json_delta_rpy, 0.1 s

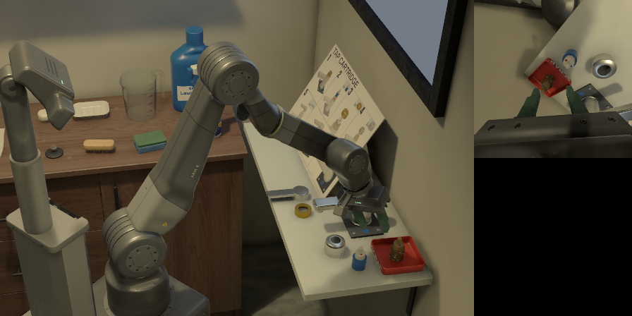R 520 -351 988, 28 -27 -92, -8 95 -31, 48. Base. Camera -775 -910 2183, 64 49 -59, 61 -79 1

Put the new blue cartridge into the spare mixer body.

{"arm": {"position": {"x": -5.6, "y": 2.9, "z": -1.5}, "rotation": {"roll": 5.0, "pitch": 0.6, "yaw": -10.6}}}
